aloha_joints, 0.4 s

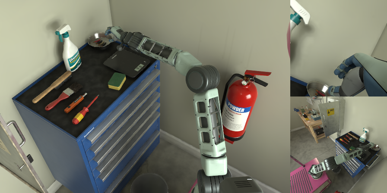R joints 51 36 44 72 -58 -3 43, 1087 -387 1100, 73 0 -68, 66 -23 71, 26, tips 12 20 105, 18 58 106, 3 59 106, -10 59 102, -23 61 92. Camera 127 581 2036, 41 -55 -73, -82 -57 -3
[0.895, 0.634, 0.762, 1.251, -1.018, -0.052, 0.755, 0.32, 0.012, 0.020, 0.105, 0.018, 0.058, 0.106, 0.003, 0.059, 0.106, -0.010, 0.059, 0.102, -0.023, 0.061, 0.092]

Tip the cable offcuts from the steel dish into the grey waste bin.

[0.885, 0.733, 0.876, 1.147, -1.102, 0.042, 0.684, 0.32, 0.012, 0.020, 0.105, 0.018, 0.059, 0.106, 0.003, 0.058, 0.105, -0.010, 0.059, 0.102, -0.023, 0.061, 0.092]
